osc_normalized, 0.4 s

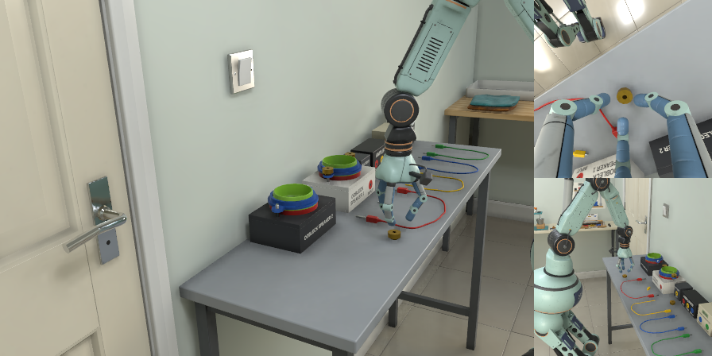R 279 237 56, 0 1 -100, 63 78 0, 39, tips 0 -29 146, 23 13 146, -23 13 146. Base. Camera -485 1140 566, 77 -55 -33, -60 -80 -5

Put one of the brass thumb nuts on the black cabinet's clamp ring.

[0.008, 0.018, -0.171, 0.000, 0.000, 0.000, 0.35, 0.000, 0.000, 0.000, 0.000, 0.000, 0.000, 0.000, 0.000, 0.000, 0.000, 0.000, 0.000]
